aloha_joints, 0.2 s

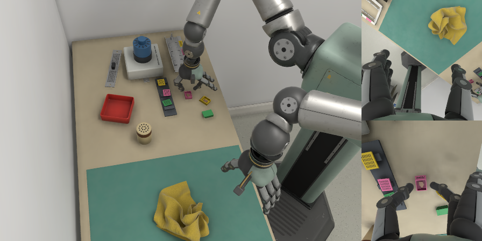R joints 18 129 -67 134 -39 -1 -34, 173 -537 42, -5 -5 -100, -76 65 1, 35, tips 0 -27 145, 23 99 132, 0 26 147, -23 102 129. L joints 131 -3 -109 86 -71 42 -90, 479 -81 274, 0 0 -100, 0 -100 0, 126, tips 0 76 145, 23 -74 147, 0 -74 147, -23 -74 147. Torso joints 679. Base. Camera 909 22 1101, -45 -36 -81, -67 74 4
[2.288, -0.056, -1.909, 1.507, -1.236, 0.738, -1.576, 1.00, 0.000, 0.076, 0.145, 0.023, -0.074, 0.147, 0.000, -0.074, 0.147, -0.023, -0.074, 0.147, 0.314, 2.245, -1.172, 2.344, -0.674, -0.009, -0.588, 0.28, 0.000, -0.027, 0.145, 0.023, 0.099, 0.132, 0.000, 0.026, 0.147, -0.023, 0.102, 0.129, 0.679, 0.000, 0.000, 0.000]

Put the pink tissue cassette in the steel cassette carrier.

[2.288, -0.055, -1.909, 1.507, -1.236, 0.738, -1.576, 1.00, 0.000, 0.076, 0.145, 0.023, -0.074, 0.147, 0.000, -0.074, 0.147, -0.023, -0.074, 0.147, 0.309, 2.232, -1.178, 2.339, -0.670, -0.021, -0.592, 0.27, 0.000, -0.027, 0.145, 0.023, 0.103, 0.128, 0.000, 0.026, 0.146, -0.023, 0.103, 0.129, 0.679, 0.000, 0.000, 0.000]
